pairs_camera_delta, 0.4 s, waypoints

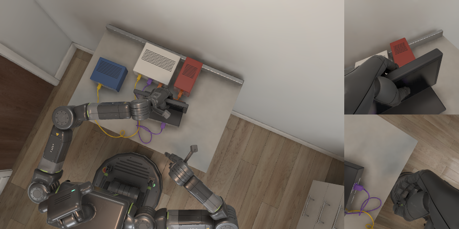R -10 184 1148, -59 -32 75, 61 44 66, 22, tips 15 28 125, 24 65 125, 6 65 125, -10 40 66, -21 39 60. L -17 -54 1188, 29 29 91, -36 91 -18, 11, tips 17 -33 124, 22 -60 125, 5 -59 124, -12 -58 120, -27 -56 109. Base. Camera 1363, 0 -15 -99

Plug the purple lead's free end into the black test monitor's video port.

R: position x=+0 y=+0 z=+0 rotation rx=-0.1 ry=-0.1 rz=-0.1 grip=+1 thumb thumb_x=+0 thumb_y=+0 thumb_z=+0 index index_x=+0 index_y=-1 index_z=+0 middle middle_x=+0 middle_y=+0 middle_z=+0 ring ring_x=+0 ring_y=+0 ring_z=+0 little little_x=+1 little_y=+0 little_z=-1 | L: position x=+0 y=+2 z=+9 rotation rx=-0.5 ry=+0.0 rz=+0.0 grip=-11 thumb thumb_x=+7 thumb_y=-52 thumb_z=-37 index index_x=-2 index_y=+31 index_z=-16 middle middle_x=+0 middle_y=+16 middle_z=-7 ring ring_x=+1 ring_y=+6 ring_z=-2 little little_x=+0 little_y=+2 little_z=+0 | base forward=+0 left=+0 turn_left=+0.0
